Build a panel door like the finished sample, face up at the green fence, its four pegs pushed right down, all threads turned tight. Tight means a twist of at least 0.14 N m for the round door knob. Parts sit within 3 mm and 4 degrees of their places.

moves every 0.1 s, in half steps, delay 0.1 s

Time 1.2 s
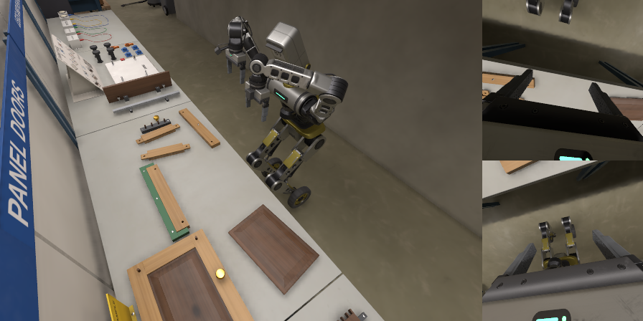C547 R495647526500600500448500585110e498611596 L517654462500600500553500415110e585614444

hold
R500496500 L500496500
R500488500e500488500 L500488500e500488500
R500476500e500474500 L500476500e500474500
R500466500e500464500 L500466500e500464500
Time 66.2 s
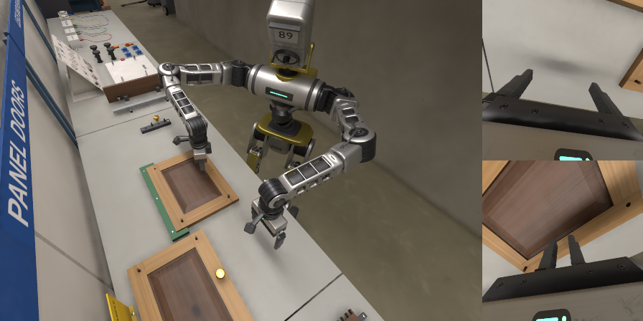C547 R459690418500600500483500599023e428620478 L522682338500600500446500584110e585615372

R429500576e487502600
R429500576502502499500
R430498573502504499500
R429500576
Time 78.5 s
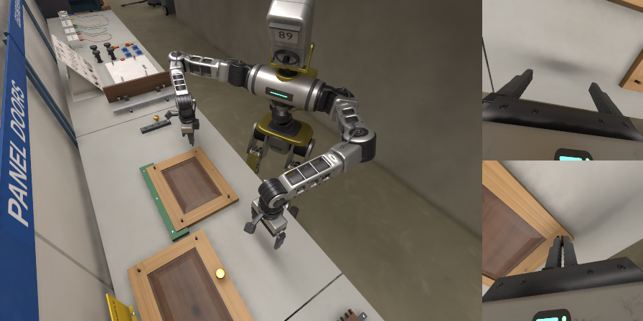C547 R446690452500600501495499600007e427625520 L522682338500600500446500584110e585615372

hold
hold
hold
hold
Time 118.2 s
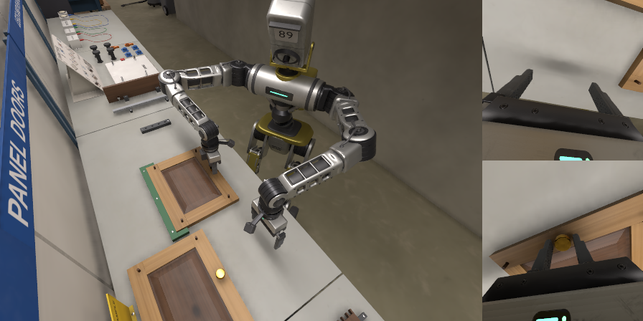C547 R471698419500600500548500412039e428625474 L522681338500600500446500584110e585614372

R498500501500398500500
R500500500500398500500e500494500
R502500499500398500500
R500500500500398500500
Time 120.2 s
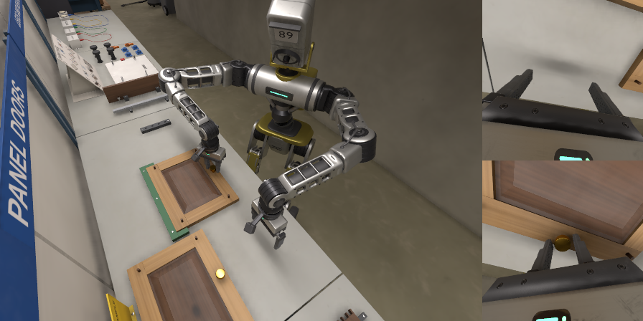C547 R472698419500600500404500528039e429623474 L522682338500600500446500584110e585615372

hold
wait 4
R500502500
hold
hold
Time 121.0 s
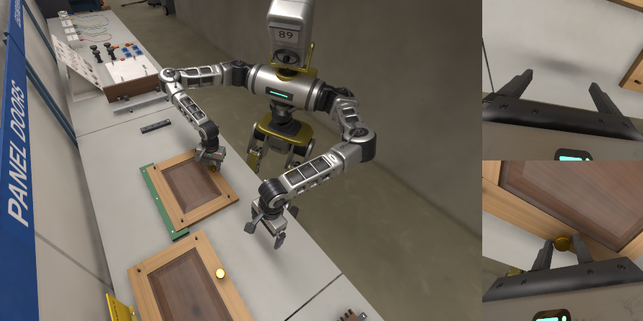C547 R472698419500600500403500525039e429623474 L522682338500600500446500584110e585615372

hold
R500500500500500500461
hold
hold
hold
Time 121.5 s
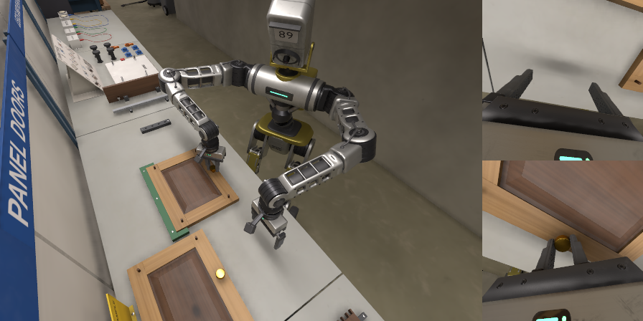C547 R472699419500600500403500525028e429623474 L522682338500600500446500584110e585615372

R500500500500522500500
R500500500500564500500e500496500
R500500500500594500500
R500500500500602500500
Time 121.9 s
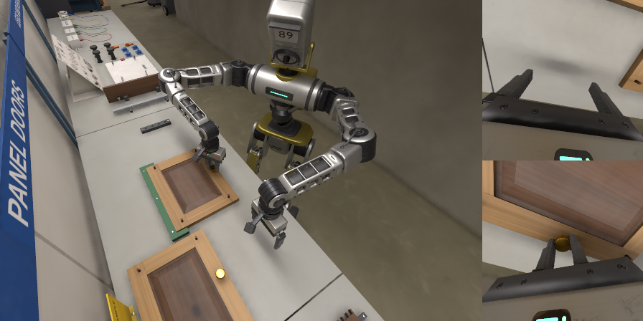C547 R472699419500600500416500554028e429623474 L522682338500600500446500584110e585615372

R500500500500602500500
R500500500500602500500e500498500
R500500500500602500500
R500500500500602500500
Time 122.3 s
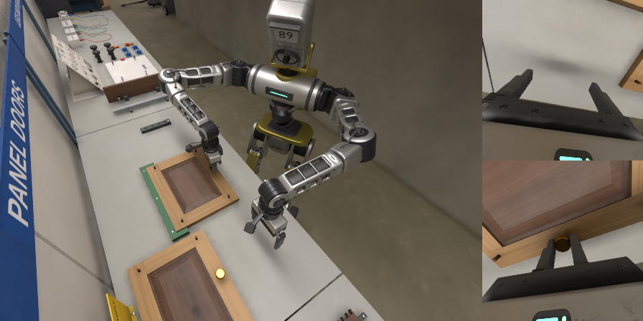C547 R472699419500600500468500595028e429624474 L522682338500600500446500584110e585615372

R500500500500604500500
R500500500500604500500e500498500
R500500500500602500500
R500500500500602500500
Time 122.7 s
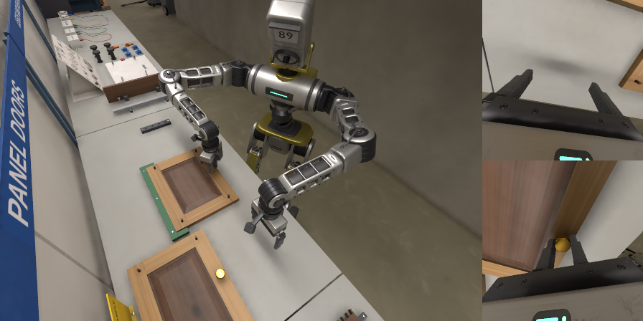C547 R472699419500600500545500590028e429624474 L522682338500600500446500584110e585615372

R500500500500602500500
R500500500500602500500
R500500500500604500500e500498500
R500500500500604500500
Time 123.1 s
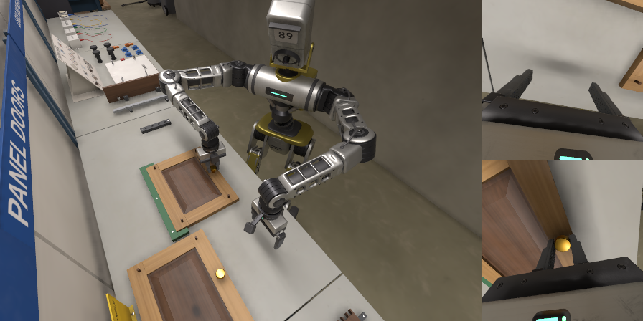C547 R472699419500600500594500533028e428625474 L522682338500600500446500584110e585615372

R500498500500602500500
R500498500500602500500
R500498500500602500500e500500500
R500498500500602500500
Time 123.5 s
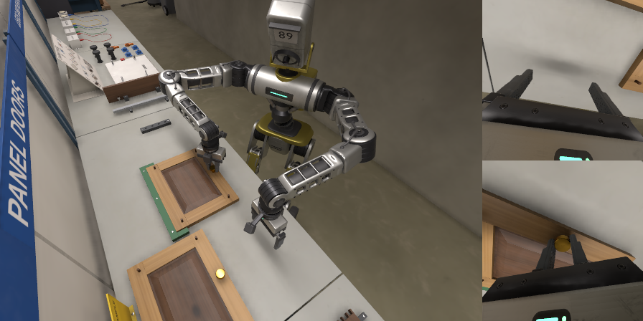C547 R472699420500600500586500448028e428626474 L522682338500600500446500584110e585615372

R500500500500604500500
R500498500500604500500
R500498500500602500500e500498500 Le500502500
R500498500500602500500
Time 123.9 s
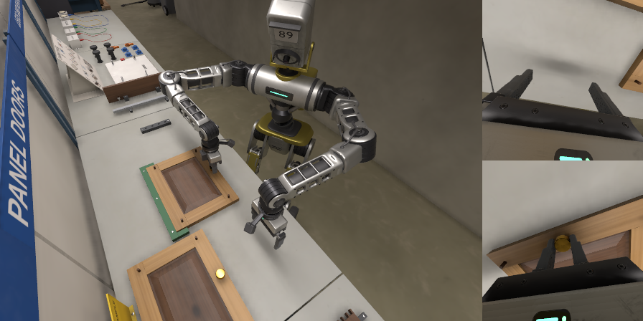C547 R472699420500600500524500403028e428626475 L522682338500600500446500584110e585615372

R500498500500602500500
R500498500500602500500
R500498500500580500500
R500498500500538500500
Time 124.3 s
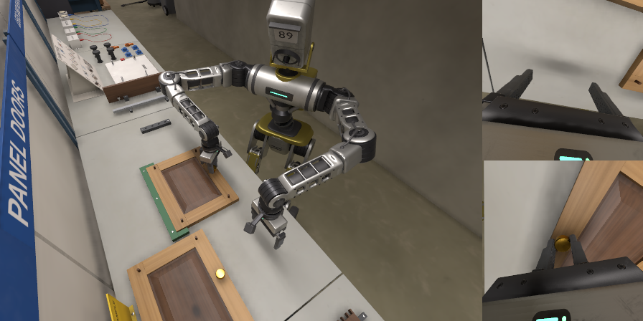C547 R472699420500600500458500409028e428627475 L522682338500600500446500584110e585615372

R500498500500510500500
hold
hold
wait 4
R500496500500500500511
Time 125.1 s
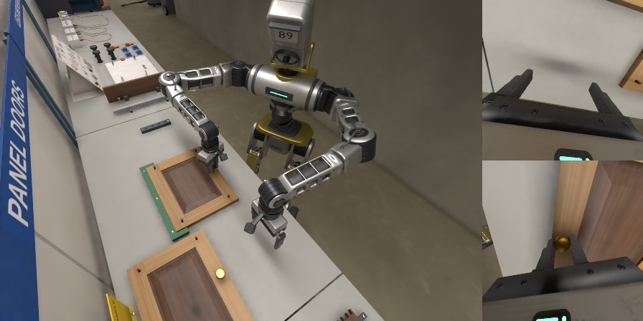C547 R472699420500600500443500418028e428628475 L522682338500600500446500584110e585615372

hold
hold
hold
R500502500500476500500e501492497
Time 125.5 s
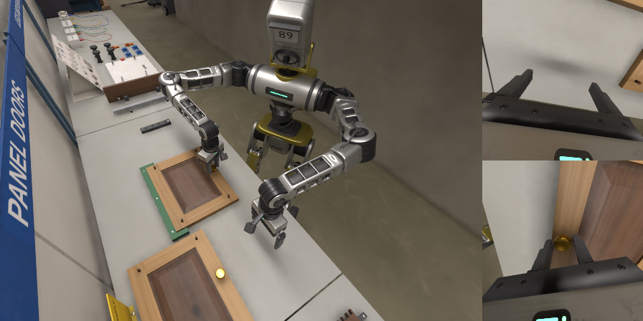C547 R472698420500600500443500418039e428627475 L522682338500600500446500584110e585615372

R500502500500436500500
R500500500500408500500
R501502502500400500500
R500500500500398500500
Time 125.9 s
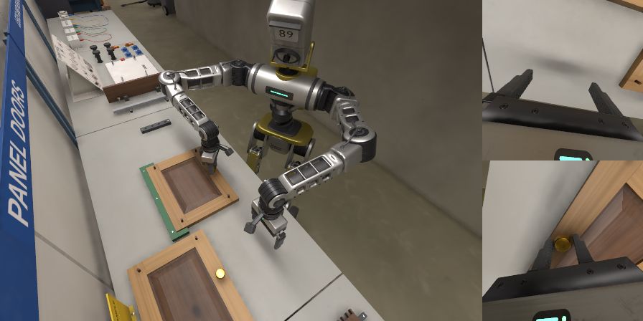C547 R472698419500600500491500400039e428626475 L522682338500600500446500584110e585615372

R500500500500398500500e501492497 Le501500502
R500500500500398500500
R500498500500398500500
R500498500500398500500
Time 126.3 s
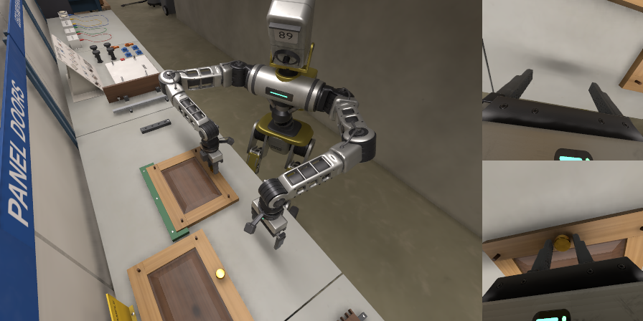C547 R472698419500600500563500422039e428626474 L522682338500600500446500584110e585615372

R500500500500398500500
R500502500500398500500e501492497
R500502500500398500500
R500500500500398500500
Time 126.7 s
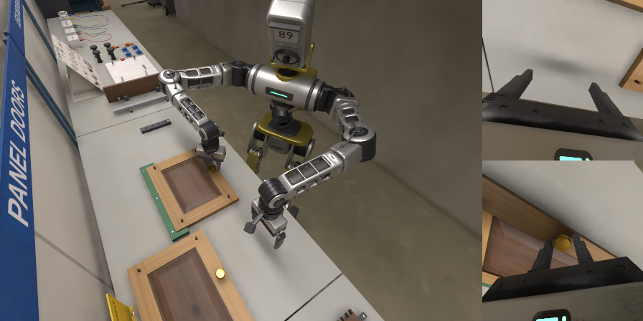C547 R472698419500600500599500489039e428625474 L522681338500600500446500584110e585614372

R500500500500398500500
R500500500500398500500
R500500500500398500500e500492500
R500500500500400500500
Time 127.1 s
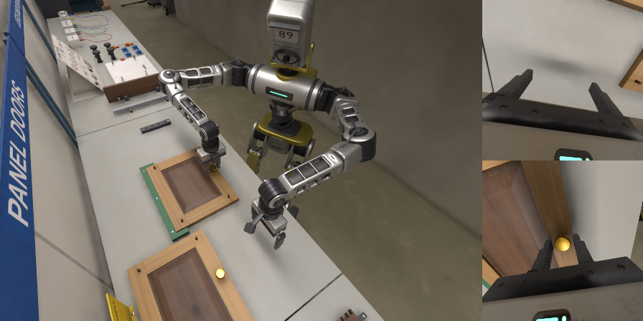C547 R472698420500600500579500562039e428625474 L522682338500600500446500584110e585614372

R500498500500400500500
R500500500502398499500
R500500500502398499500
R500500500500398500500
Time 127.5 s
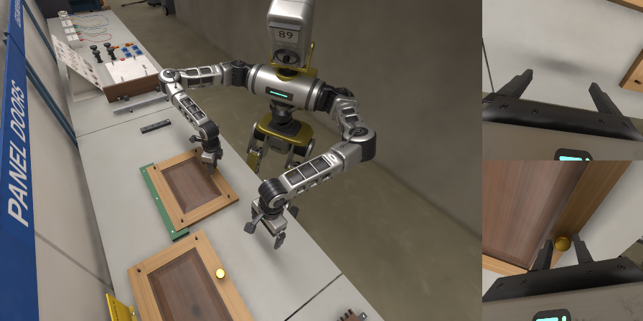C547 R472698419500600500504500600039e429624474 L522682338500600500446500584110e585614372

R500500500500398500500e500492500
R500500500500398500500
R500500500500398500500
R500500500500398500500
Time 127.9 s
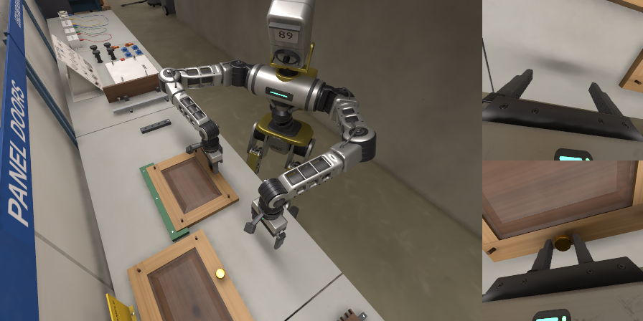C547 R472698419500600500440500580039e429623474 L522682338500600500446500584110e585615372

R500500500500398500500
R500500500500422500500e500494500
R500500500502462499500
hold
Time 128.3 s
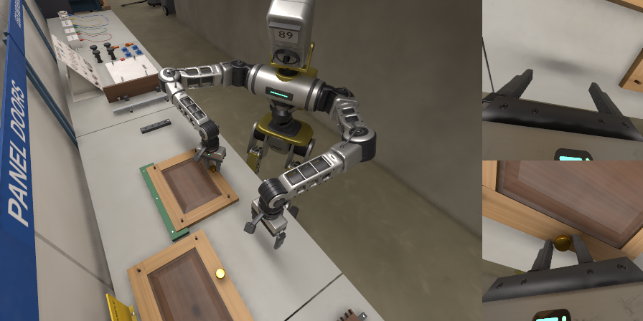C547 R472698420500600500404500528039e429623474 L522681338500600500446500584110e585614372

R500500500500500500500
hold
R500500500500500500461
hold
hold
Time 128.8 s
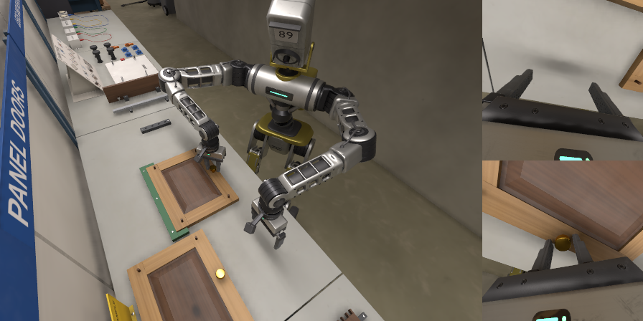C547 R472698420500600500404500527029e429623474 L522682338500600500446500584110e585614372

hold
R500500500500524500500
R500500500500568500500
R500500500500596500500
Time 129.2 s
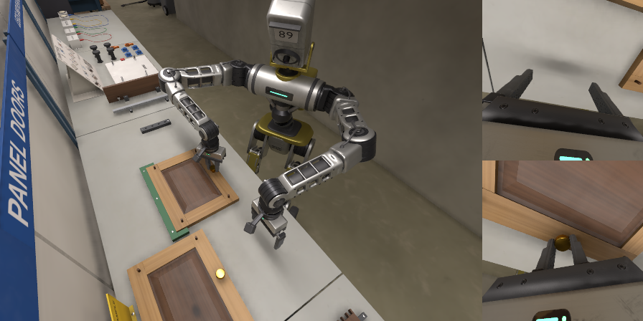C547 R472698420500600500413500549028e429623474 L522682338500600500446500584110e585614372

R500500500500604500500e499500503
R500500500500604500500
R500500500500604500500
R500500500500606500500
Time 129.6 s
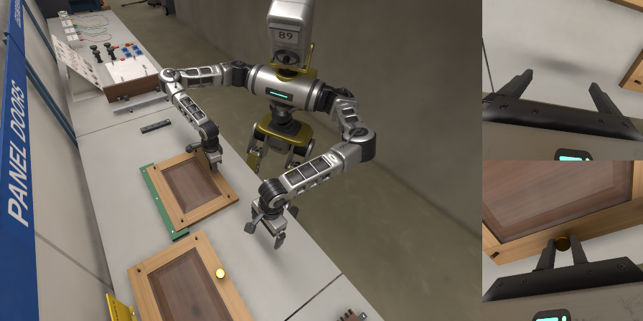C547 R472698420500600500464500593028e429624474 L522682338500600500446500584110e585615372

R500500500500606500500e500498500
R500500500500606500500
R500500500500606500500
R500500500500606500500
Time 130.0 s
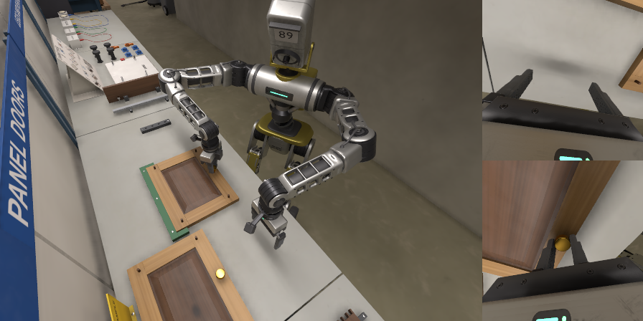C547 R472698420500600500551500586028e428624474 L522682338500600500446500584110e585614372

R500500500500604500500e500498500
R500500500500604500500
R500500500500606500500
R500500500500606500500
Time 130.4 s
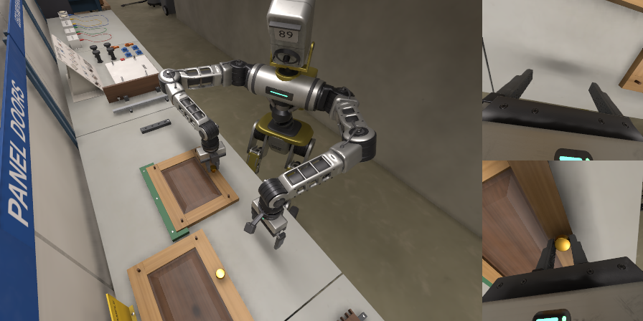C547 R472698420500600500597500523028e428625475 L522682338500600500446500584110e585614372

R500500500500606500500e500500500
R500500500500606500500
R500500500500604500500
R500500500500604500500
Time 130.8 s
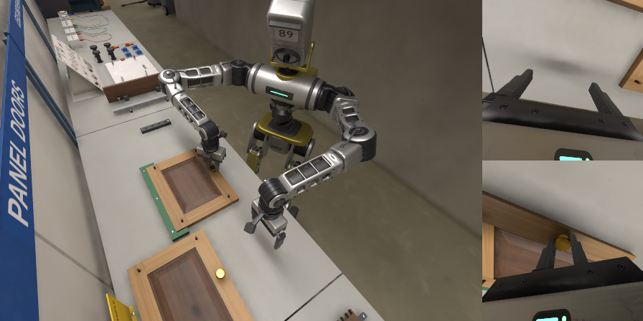C547 R472698420500600500589500455028e428625474 L522682338500600500446500584110e585614372

R500500500500606500500e501498497 Le501500502
R500498500500606500500
R500498500500606500500
R500500500500606500500
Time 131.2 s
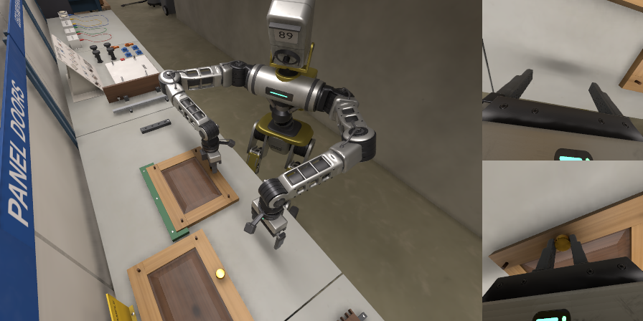C547 R472698420500600500530500405028e428626475 L522682338500600500446500584110e585614372

R500498500500606500500e500498500
R500498500500582500500
R500500500500540500500
R500500500
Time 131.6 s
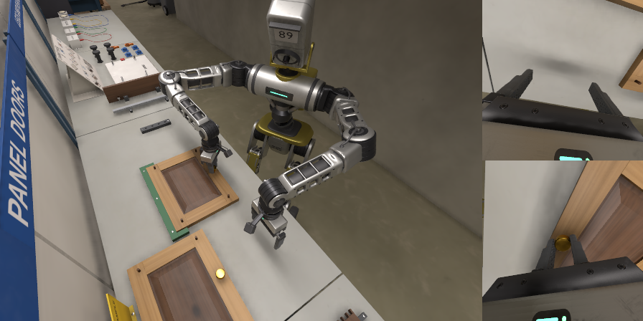C547 R472698420500600500467500406029e428626475 L522682338500600500446500584110e585614372

R500500500500504500500
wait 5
R500502500
hold
hold
R500502500500502500522
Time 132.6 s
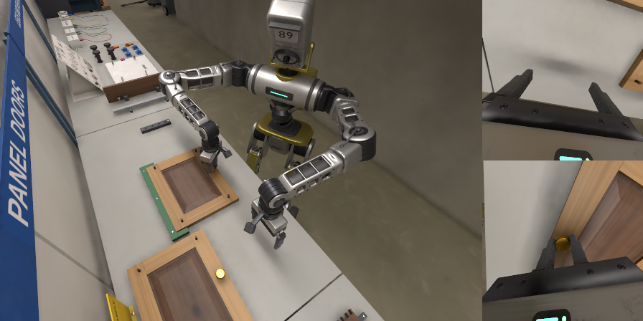C547 R472698420500600500465500406028e428626475 L522682338500600500446500584110e585614372

hold
hold
hold
R498476501
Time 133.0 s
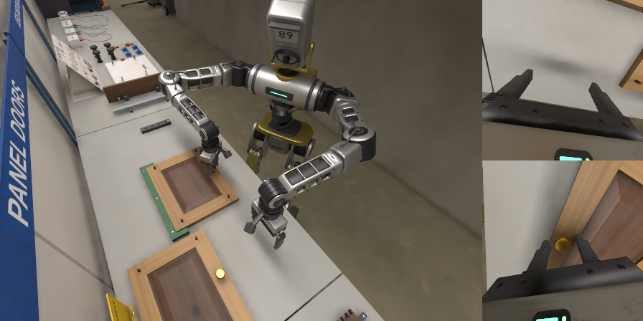C547 R472699420500600500465500406050e428626475 L522682338500600500446500584110e585614372

R497432503
R491406516500500500529
R478406535
R469414549500500500539
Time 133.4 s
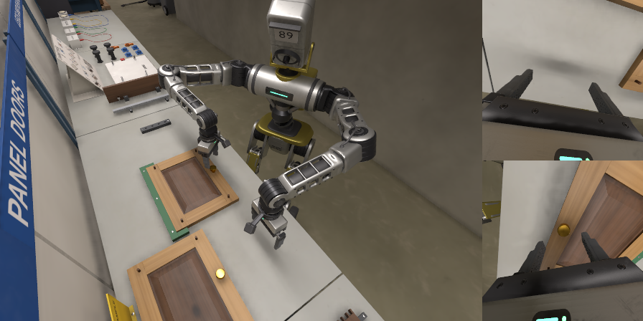C547 R469681423500600500465500406079e427619482 L522682338500600500446500584110e585614372

R464420555
R471440544502500499500
R486472522
hold
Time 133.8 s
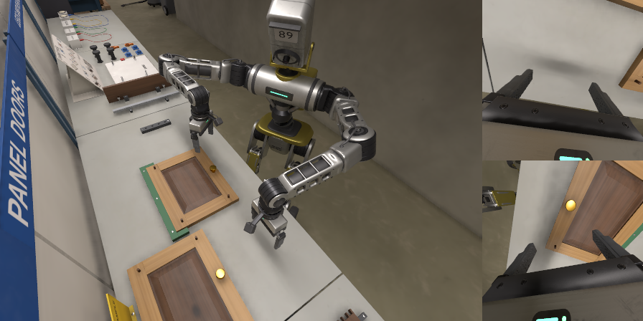C547 R463668432500600500465500406110e425616493 L522681338500600500446500584110e585614372

hold
hold
hold
hold
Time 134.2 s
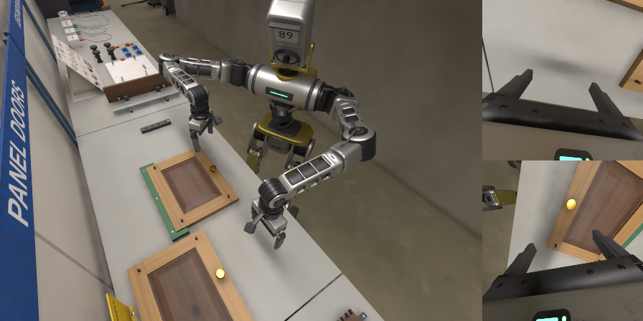C547 R463669432500600500465500406110e425616493 L522682338500600500446500584110e585614372

hold
hold
hold
hold
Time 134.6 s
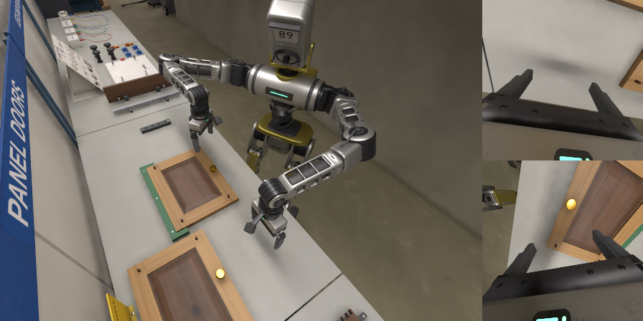C547 R463669432500600500465500406110e425616493 L522682338500600500446500584110e585614372

hold
hold
hold
hold
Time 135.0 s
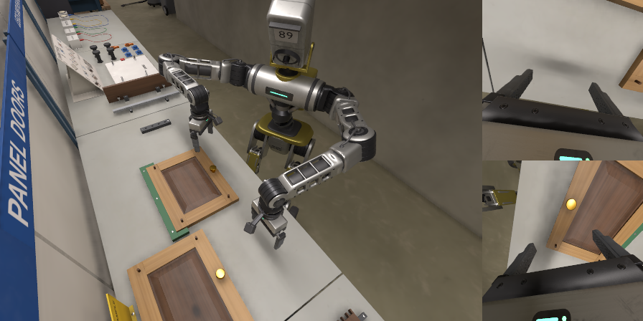C547 R463669432500600500465500406110e425616493 L522682338500600500446500584110e585614372

done
